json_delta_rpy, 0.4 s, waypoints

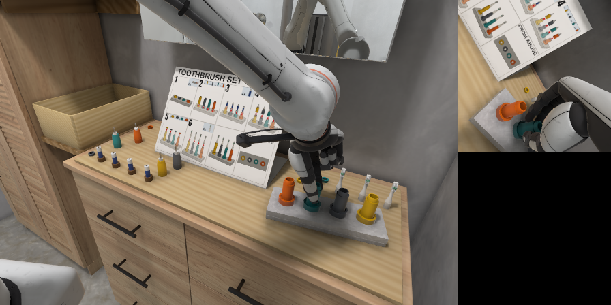R 424 -541 89, -4 -31 -95, 99 -13 0, 18, tips 22 45 176, 34 83 178, 9 86 178, -15 61 79, -31 59 72. Camera -77 -392 455, 87 9 -49, 11 -99 2

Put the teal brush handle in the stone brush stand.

{"arm": {"position": {"x": 0.0, "y": 0.0, "z": -0.3}, "grip": 0.16, "thumb": {"thumb_x": -0.1, "thumb_y": -2.8, "thumb_z": 0.3}, "index": {"index_x": -0.1, "index_y": 2.9, "index_z": 0.0}, "middle": {"middle_x": 0.0, "middle_y": 2.8, "middle_z": 0.2}, "ring": {"ring_x": -0.4, "ring_y": 0.5, "ring_z": -0.4}, "little": {"little_x": 0.7, "little_y": -0.1, "little_z": 0.1}}}
